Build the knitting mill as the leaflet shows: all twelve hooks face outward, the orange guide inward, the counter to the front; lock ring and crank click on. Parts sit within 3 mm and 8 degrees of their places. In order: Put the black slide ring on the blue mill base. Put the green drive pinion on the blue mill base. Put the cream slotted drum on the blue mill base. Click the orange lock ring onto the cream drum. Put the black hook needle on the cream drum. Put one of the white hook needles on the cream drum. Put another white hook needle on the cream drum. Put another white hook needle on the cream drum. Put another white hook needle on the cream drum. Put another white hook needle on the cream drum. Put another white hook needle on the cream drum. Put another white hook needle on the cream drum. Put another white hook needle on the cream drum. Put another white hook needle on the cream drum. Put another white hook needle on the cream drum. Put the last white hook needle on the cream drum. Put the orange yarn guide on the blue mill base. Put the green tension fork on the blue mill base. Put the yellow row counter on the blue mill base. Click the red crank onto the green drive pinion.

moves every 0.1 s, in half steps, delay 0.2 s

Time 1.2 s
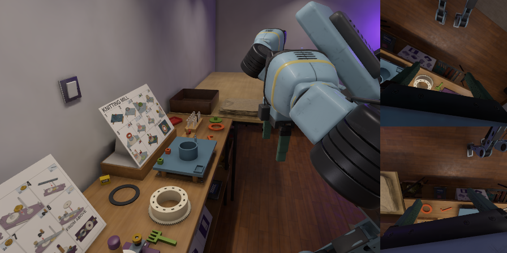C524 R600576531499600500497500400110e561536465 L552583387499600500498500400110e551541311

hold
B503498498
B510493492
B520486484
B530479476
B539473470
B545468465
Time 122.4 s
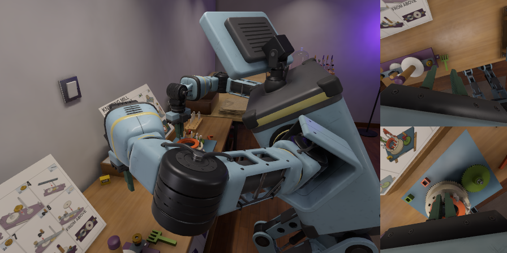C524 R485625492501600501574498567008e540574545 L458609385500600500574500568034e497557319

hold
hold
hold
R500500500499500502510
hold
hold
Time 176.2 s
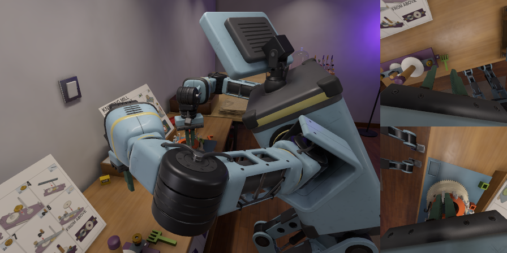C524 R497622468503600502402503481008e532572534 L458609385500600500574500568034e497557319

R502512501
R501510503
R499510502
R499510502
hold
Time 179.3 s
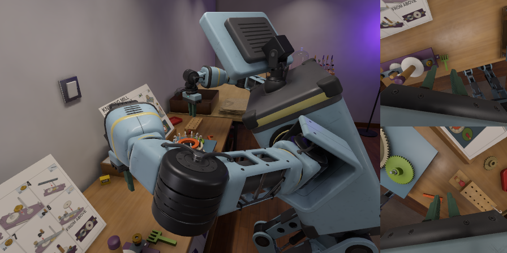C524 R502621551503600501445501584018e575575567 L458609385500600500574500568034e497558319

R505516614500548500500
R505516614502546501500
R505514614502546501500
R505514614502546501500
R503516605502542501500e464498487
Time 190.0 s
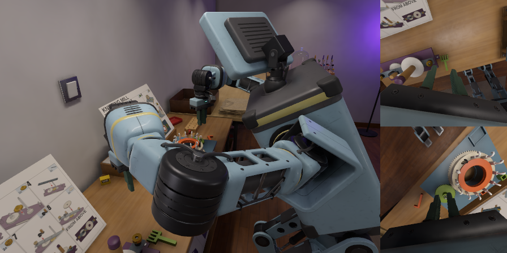C524 R512612504499600500424500435017e559572560 L458609385500600500574499568034e497557319

R527492616
R526492613
R527492609
R523492595
R518494573
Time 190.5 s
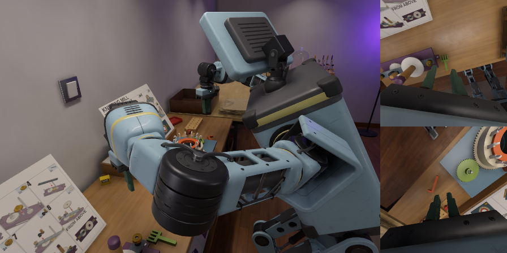C524 R520610535500600500424500434017e584574569 L458609385500600500574500568034e497557319

R512496545503500499500
R504498519
hold
hold
B501500500
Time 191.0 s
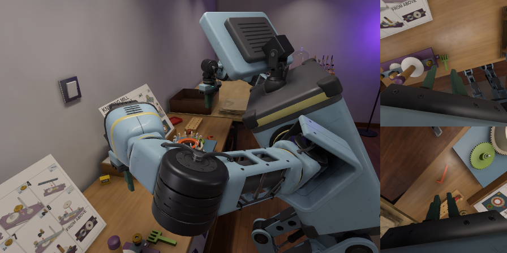C524 R524609549500600500425500434017e595576570 L458609385500600500574500568034e497557319

B509498500
B521494499
B530492498
B528493498
B515496499
hold
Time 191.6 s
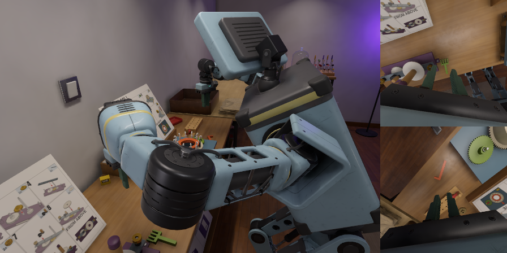C524 R518609553500600501424500435017e588576574 L452609389500600500574500568034e490557323

hold
hold
hold
hold
hold
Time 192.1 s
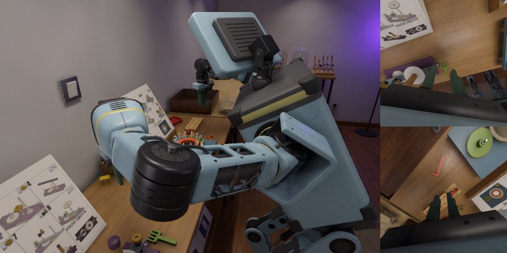C524 R516608555500600500424500435017e585576577 L449609392500600500574500567034e487557325

hold
R503496495485508498513
R506494490469516493500
R512500484454524488500
R515510479442530483500
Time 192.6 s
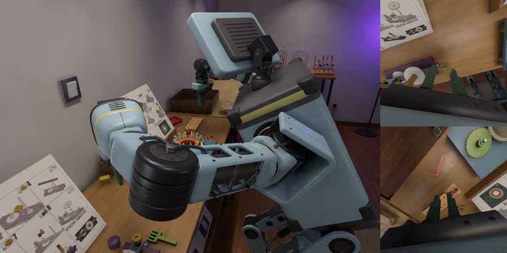C524 R515608555501600496423498437021e586576577 L448609392500600500574500567034e487557325

R518518478437532477500
R517526480437532473500
R515546479437530468500
R514566481440526467500
R513588487451518472500
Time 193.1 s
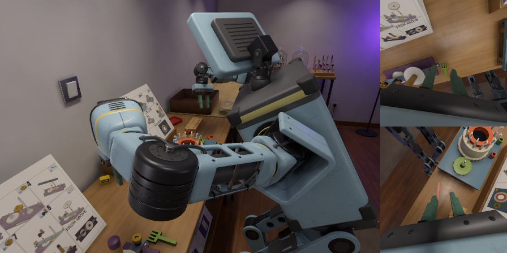C524 R519611549509584446407487465030e590580577 L448609392500600500574500567034e487557325

R508602491465512481500
R504608493478508486500e480530497
R503602495486504492500e479526496
R501582498495502497500
R501564498
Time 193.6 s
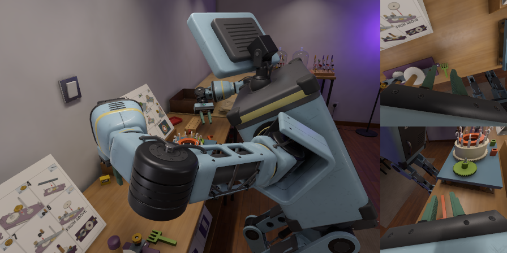C524 R522635546513552416401499484030e588589576 L448609392500600500574500567034e487558325

R502536501
hold
R500500500500500500500
hold
R502500501
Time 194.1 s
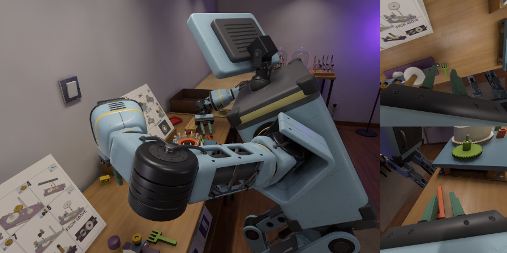C524 R522649546513550414401500485030e585593576 L448609392500600500574500567034e487558325

R510508504
R517518506501498498500
R513524506
R505524503
R500516500
hold
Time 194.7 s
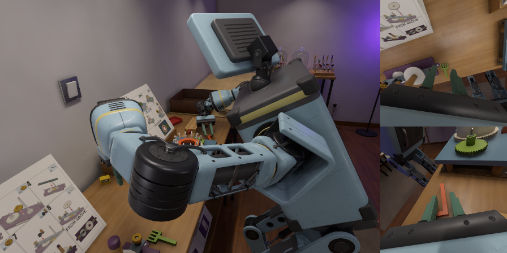C524 R525652547514550415401501484030e585594576 L448609392500600500574500567034e487558325

hold
hold
R502500501500500500470
hold
hold
hold
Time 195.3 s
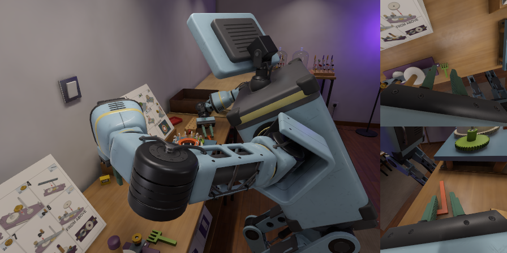C524 R525654547514550415401500484028e585595576 L448609392500600500574500567034e487558325

hold
hold
R498486499
R498462499
R494434499503500499500
R487414494506500499500
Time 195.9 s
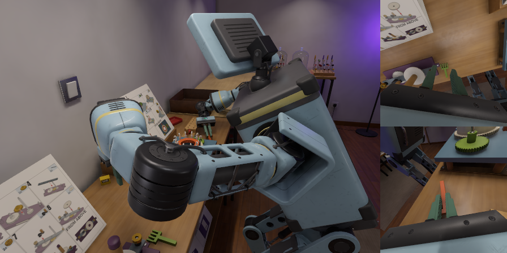C524 R525652547514550415401501484011e585595576 L448609392500600500574500567034e487558325

R477406488512500496500
R462408481520500494500e485464502
R443420474530502493500e453468499
R426440468540502489500
R414462460545504488500
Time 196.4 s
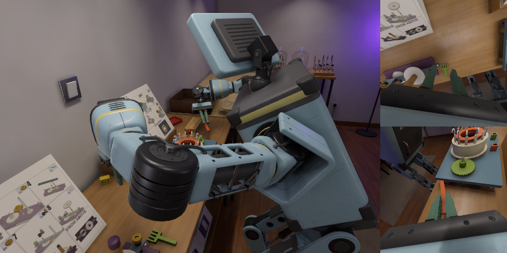C524 R518629544516560422401506485011e586587577 L448609392500600500574500567034e487558325

R406480458551506490500
R409490453555508492500
R413492446555510494500e394458458
R421492437557510495500
R428490430559512497500
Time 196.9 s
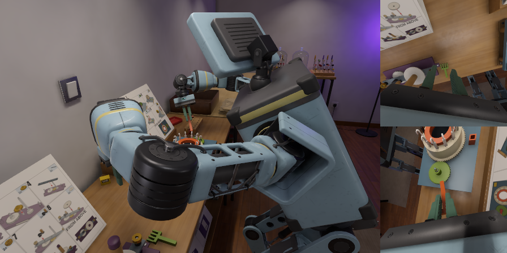C524 R495622533521587456402522496011e561580572 L448609392500600500574500567034e487557325

R439492420558512498500
R450490414556512502500
R462488410554510503500
R469486405555510506500e418442385
R474490406552510507500e432426371
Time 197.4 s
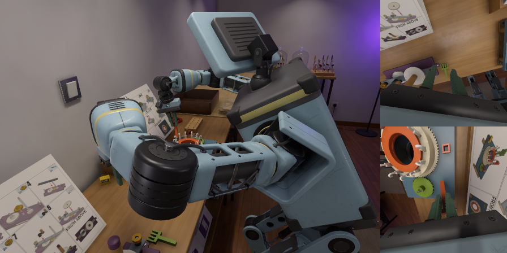C524 R477619513521598505404520518011e533569553 L448609392500600500574500567034e487557325

R475494411547510508500e443434361
R479504428540506508500e460456376
R486518451526504507500e473482410
R493520474514502504500
R497510489
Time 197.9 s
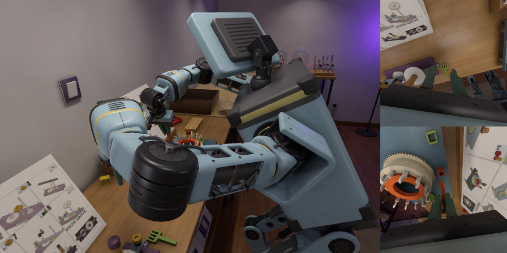C524 R470618490517588545405503531011e516554520 L448609392500600500574500567034e487557325

hold
R500500500500500500500
hold
R500502500
R498506499502500501500
R497510498
R499510497
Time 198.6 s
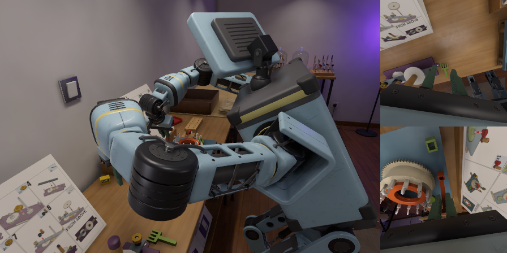C524 R469620488517586548405501532011e514554513 L448609392500600500574500567034e487557325

R500510500
R500510500
R500512500
R500514500
R500500500500500500500
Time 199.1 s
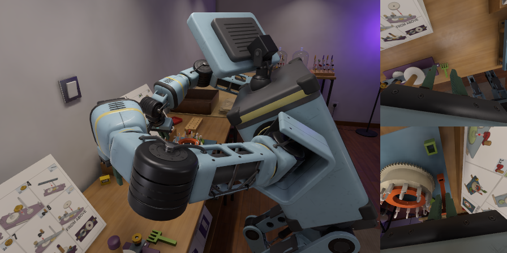C524 R469622488516586549405500532011e513555513 L448609392500600500574500567034e487557325

hold
hold
hold
hold
hold
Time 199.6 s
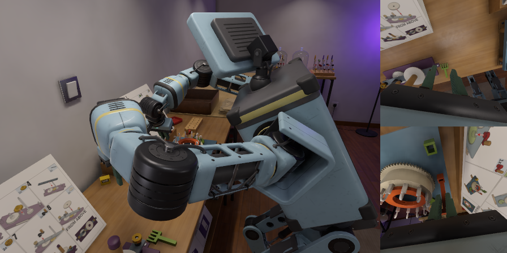C524 R469622488516585550405499532011e513555512 L448609392500600500574500567034e487557325

hold
R500498500
R500496500
R498496496498502499500
R497498493
R499500494
R499502497
R500506500
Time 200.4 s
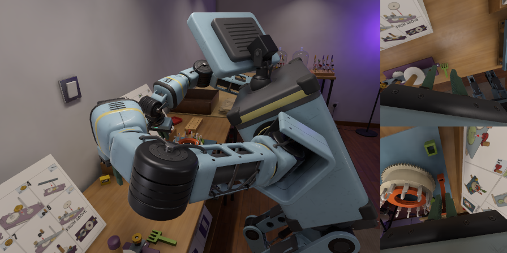C524 R469622487517586549405500533011e513555512 L448609392500600500574500567034e487557325

R500510500
R500512500
R500512500
R500510500
R500510500
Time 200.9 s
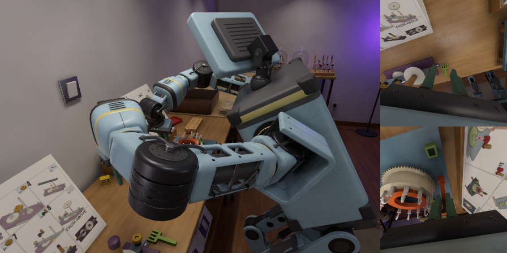C524 R469623487517586549405500533011e513556511 L448609392500600500574500567034e487557325

R500512500
R500512500
R500510500
R500510500
hold
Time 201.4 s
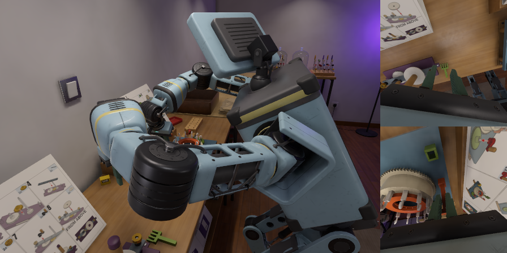C524 R469626487517586549405500533011e512558511 L448609392500600500574500567034e487557325

hold
hold
R500500500500500500511 L500500500500500500496
hold
hold
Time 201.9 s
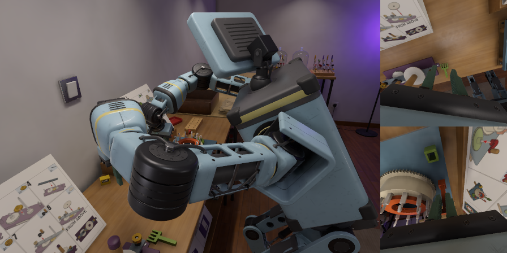C524 R469628487517586549405500533011e512559511 L448609392500600500574500567034e487557325

hold
R499500497 L509504496500496500500
R496498491 L524510489500488500500
R494496482 L538528481500482500500
R493494477 L551552475500476500500
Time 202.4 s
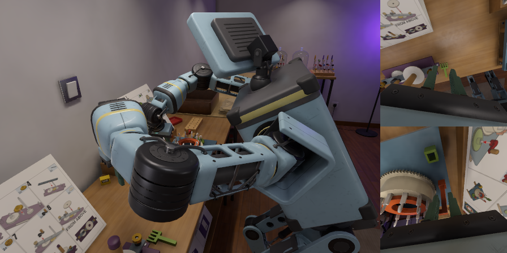C524 R469628486517586549405500533022e512559511 L449610391500600500572500569030e487558325

R492494471 L559570473500472500500
R490494470 L562578473500472500500
R493482477496500502500 L560582471500472500500
R502458489490504505500 L556584474500474500500e528530470
R519436500476510511500 L549584479500476500500
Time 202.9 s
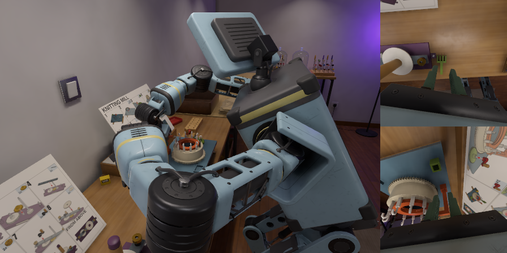C524 R466626479517586549405500533022e510559505 L464626384500600500554500584030e494565315

R535422505458518521500 L541582483500482500500
R546416505444526526500 L529576487500488500500
R554418503434530527500e582468648 L516560493500492500500
R554424503430532522500e593490645 L507538497
R554426503427532518500e600512635 L503516499
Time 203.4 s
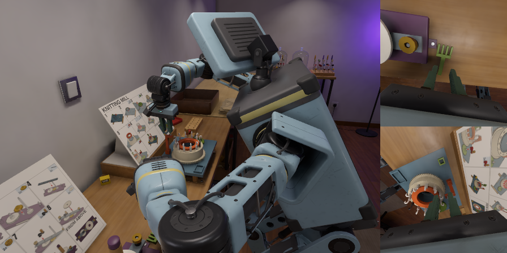C524 R474607479505599515412497547022e520549525 L475648379500600500538500592030e499574308

R554426503429530515500 L500504500
R553428505430528510500
R545436504439522507500
R535450505450516504500
R522468502467510500500 L500500500
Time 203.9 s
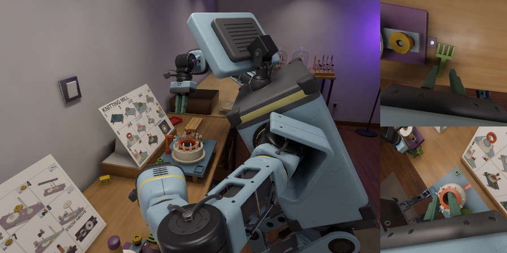C524 R488588480484588454427521565022e546552558 L475651379500600500538500593030e499576309

R509486501
R503498499496502500500
hold
R500500500500500500500
L499508497
